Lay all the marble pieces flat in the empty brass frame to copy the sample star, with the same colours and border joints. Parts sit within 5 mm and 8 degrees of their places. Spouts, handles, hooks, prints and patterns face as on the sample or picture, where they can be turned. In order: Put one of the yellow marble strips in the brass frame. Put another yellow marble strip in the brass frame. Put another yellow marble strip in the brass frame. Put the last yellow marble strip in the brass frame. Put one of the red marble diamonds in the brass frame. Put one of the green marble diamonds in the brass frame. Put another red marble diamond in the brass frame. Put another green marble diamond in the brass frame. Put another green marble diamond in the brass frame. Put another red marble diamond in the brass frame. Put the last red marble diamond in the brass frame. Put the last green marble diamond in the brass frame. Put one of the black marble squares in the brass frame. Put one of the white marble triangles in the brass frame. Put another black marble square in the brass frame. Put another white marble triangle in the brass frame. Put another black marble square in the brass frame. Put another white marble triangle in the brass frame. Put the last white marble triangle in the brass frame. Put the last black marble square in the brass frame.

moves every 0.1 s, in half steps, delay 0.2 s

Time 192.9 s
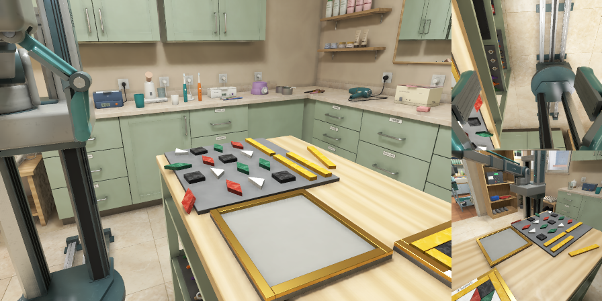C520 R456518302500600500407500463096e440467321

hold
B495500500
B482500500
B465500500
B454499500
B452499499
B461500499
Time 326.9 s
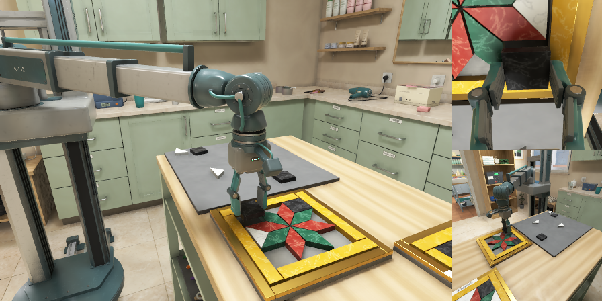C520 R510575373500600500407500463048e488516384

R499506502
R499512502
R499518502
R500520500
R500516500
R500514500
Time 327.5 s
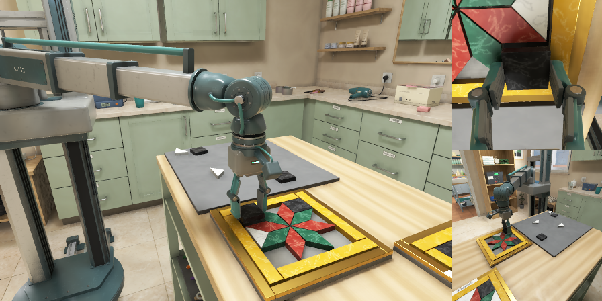C520 R510578373500600500407500463048e487518384

hold
hold
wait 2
R500500500498500499510
R500500500498500499506
hold
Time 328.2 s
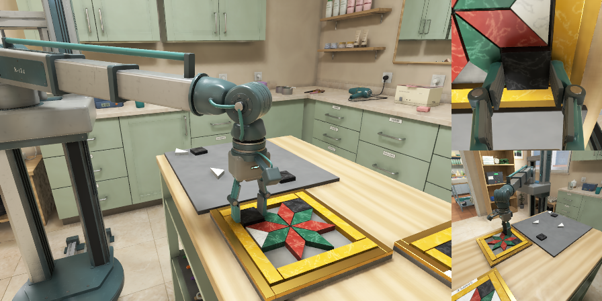C520 R510579373500600500407500463048e487520384

hold
hold
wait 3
R499478502502500501496
R493458510
R480438537500496500500
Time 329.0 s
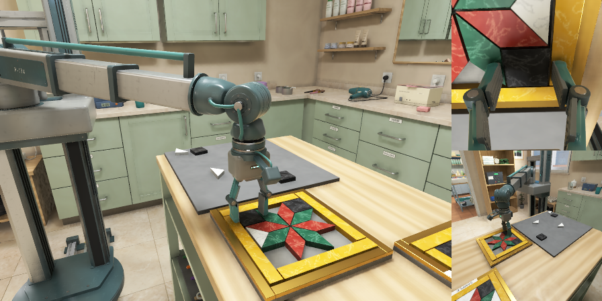C520 R510579373501600499407501463054e487520385

R464436572500492500500
R449448603500488500500
R440468619500484500500
R436484625500482500500
R434494629500482500500
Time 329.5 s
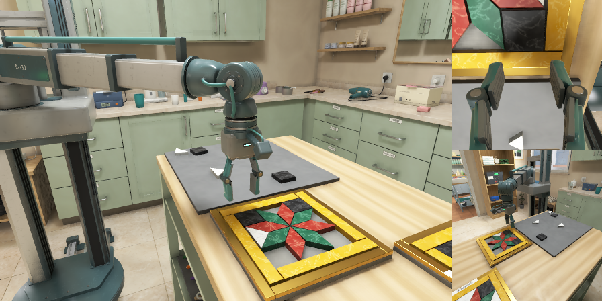C520 R504569385501600500409500459050e480510397

R433498630502482501500
R433498630502482501500
R434500629502482501500
R434500629502482501500
R433500630500482500500
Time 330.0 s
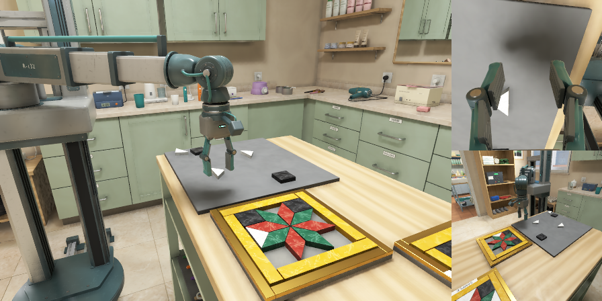C520 R491567410500600500415500448050e465509420

R433500630500482500500
R433498630500480500500
R435498630502480501500
R435500630502482501500
R434500629502482501500
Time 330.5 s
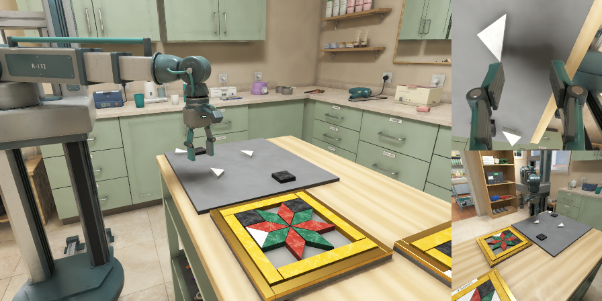C520 R479567434500600499421500438050e454509439

R434500629502482501500
R434500629502482501500
R434502629502482501500
R437508624502484501500
R447516602502488501500
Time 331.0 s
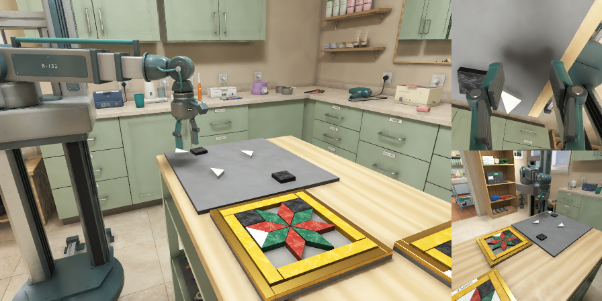C520 R466567460500600500430500429050e441509461

R462524576502492501500
R478522543
hold
R496504507
hold
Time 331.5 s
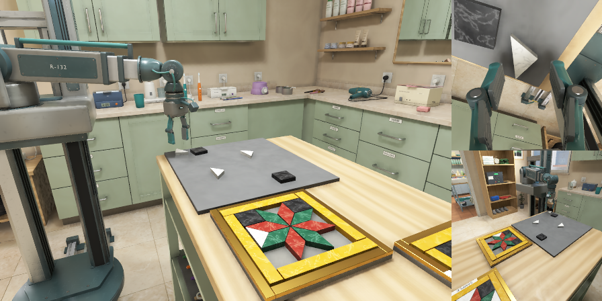C520 R455571479499600500436500423050e431512477

hold
hold
R500522500501500498500
R500542500499500497500
R498554499
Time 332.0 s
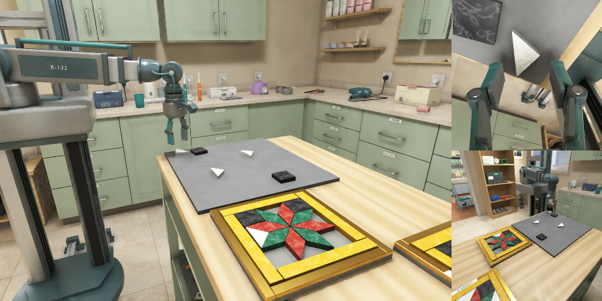C520 R455571480499600500436500423050e431512477

R498550499
R500534500
hold
R500506500
hold
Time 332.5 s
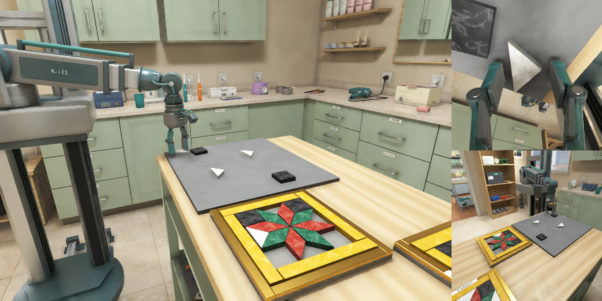C520 R455580480500600500436500423050e430519477

hold
R500500500500500500476
hold
hold
hold
hold
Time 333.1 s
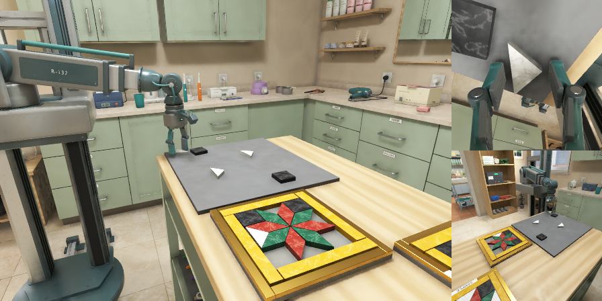C520 R455580480501600500436500423043e430519477

hold
hold
R500500500500500500492
R501490498
R502470497
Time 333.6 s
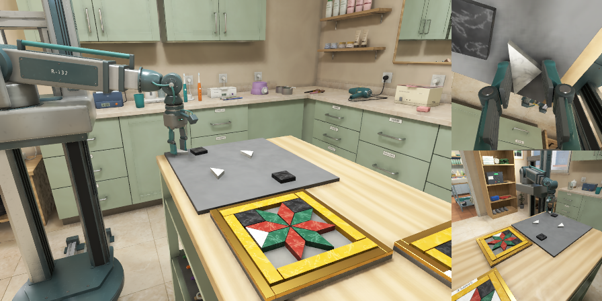C520 R455580480501600500436500423032e430519477

R517456478
R543452449500504500500
R568464420500508500500
R584480399500512500500
R588492393500514500500
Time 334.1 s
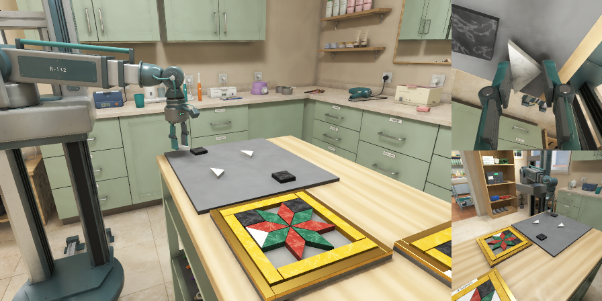C520 R460573474501600500435501424032e435514472

R590498389500514500500
R592500391498514499500
R593500389497516501500
R592500391497516501500
R592500391500516500500
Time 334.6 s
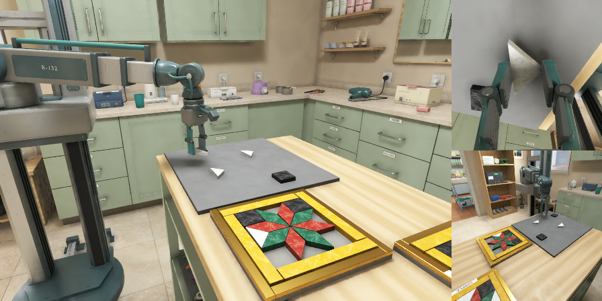C520 R478572452500600501428501431032e453513454

R590500389500516500500
R590500389500516500500
R590500389498516499500
R592500391498516499500
R592500391498514499500
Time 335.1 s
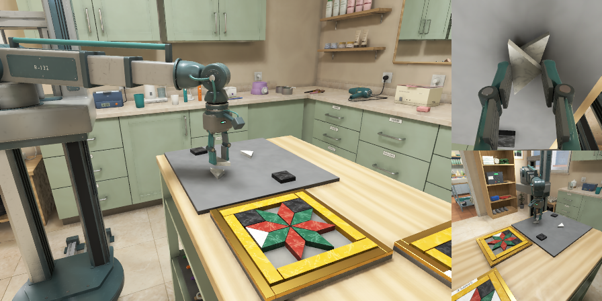C520 R495572432500600501421500438032e468513439

R592500391500514500500
R590500389500516500500
R592500391500516500500
R590500389498516499500
R592500391498516499500
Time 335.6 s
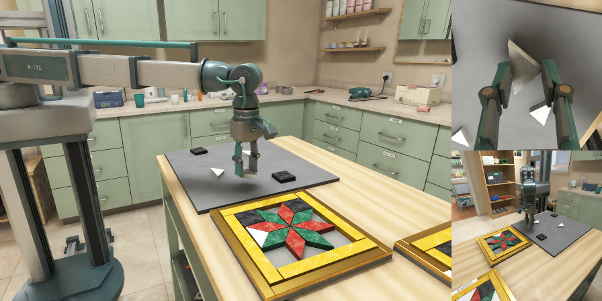C520 R513572410500600501415500447032e487514419

R591500388498516499500
R592500391500516500500
R592502391500514500500
R591504392500514500500
R581510403498512499500
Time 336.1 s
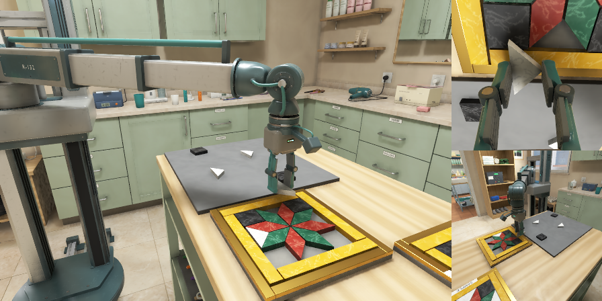C520 R533572386500600500409500458032e510514395

R564516422
R542518448
R520514473
hold
hold
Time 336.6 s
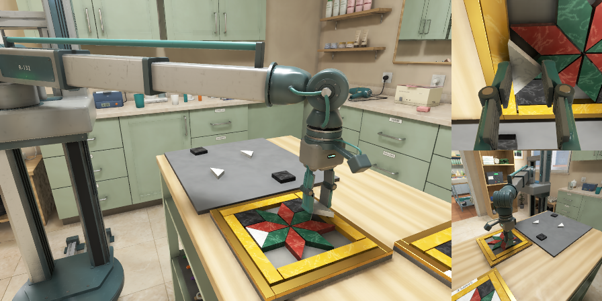C520 R545575372500600500407500462032e522516382

hold
R500504500500502500500
R500510500
R500516500
R500520500
R500518500
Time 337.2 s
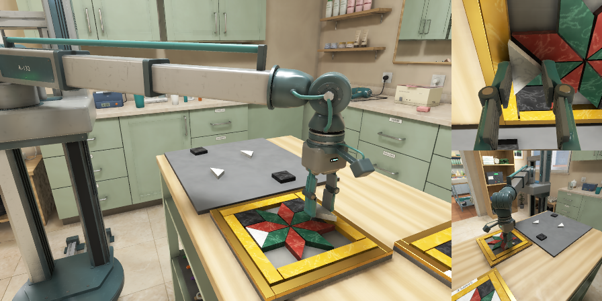C520 R546577371500600500407500463032e523518381

R500514500
hold
hold
hold
hold
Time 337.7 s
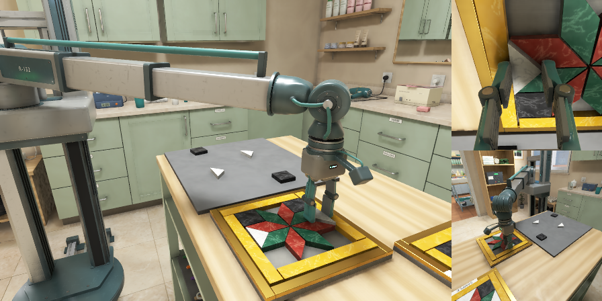C520 R546579371500600500407500463032e523520381

R500500500500502500510
R500500500500502500506
hold
hold
hold
hold
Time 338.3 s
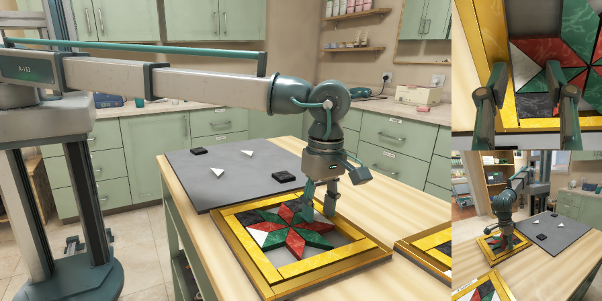C520 R546579371500600500407500464038e523520381

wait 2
R499482502
R499462509500498500526
R497444534
R491440564
R487452595
R482466613
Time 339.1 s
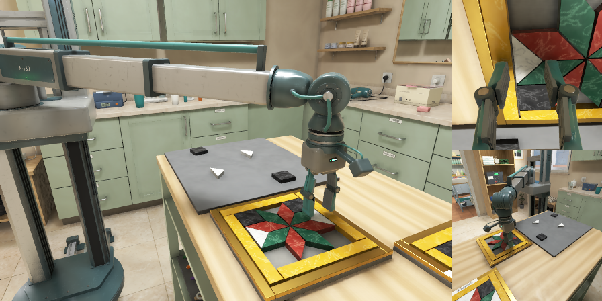C520 R546575373500600500407500463041e522516382

R482482625
R481492629502498501500
R483498630
R481500629
R483504628
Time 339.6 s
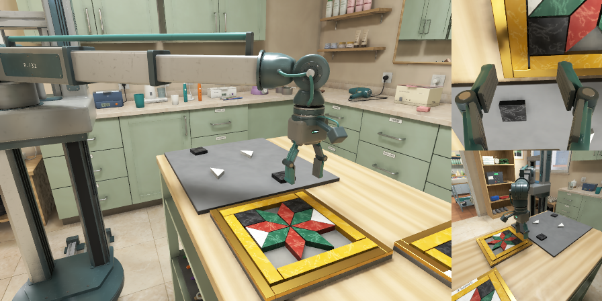C520 R543568394500600500407500463064e518510402

R481510622500498500500
R485518598
R490524570
R495520540
hold
